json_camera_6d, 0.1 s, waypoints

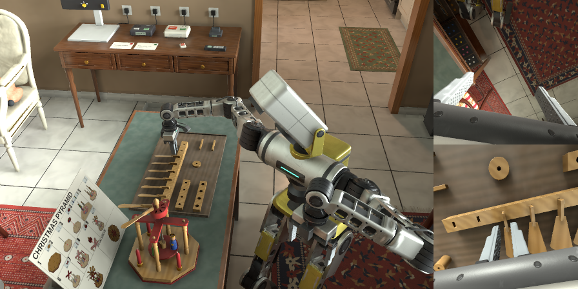R -198 26 2000, 9 81 58, -15 59 -79, 19. L 257 287 1188, 2 80 60, 69 43 -59, 110. Base. Camera 2097, -2 -80 -60
{"right": {"position": [-0.198, 0.026, 2.000], "rotation": [0.985, 0.018, -0.171, -0.148, 0.591, -0.793], "gripper": 0.019}, "left": {"position": [0.257, 0.287, 1.188], "rotation": [0.724, -0.423, 0.545, 0.690, 0.425, -0.586], "gripper": 0.110}, "base": [0.000, 0.000, 0.000]}

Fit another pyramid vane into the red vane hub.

{"right": {"position": [-0.197, 0.032, 2.005], "rotation": [0.985, 0.019, -0.169, -0.147, 0.593, -0.792], "gripper": 0.019}, "left": {"position": [0.257, 0.287, 1.188], "rotation": [0.724, -0.424, 0.545, 0.690, 0.425, -0.586], "gripper": 0.110}, "base": [0.000, 0.000, 0.000]}
